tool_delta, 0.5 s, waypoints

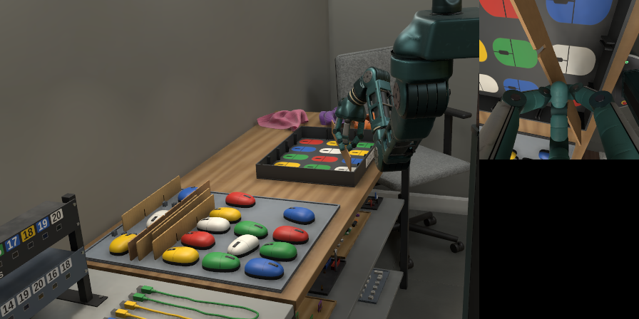R 289 616 1847, -19 98 -5, 63 9 -77, 7, tips 0 -8 151, 7 4 152, 17 -10 135. Base. Camera 701, -2 32 95, 100 7 0

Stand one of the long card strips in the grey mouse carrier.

R503501521500500500505t499520487i480484484m494498505 B500500500
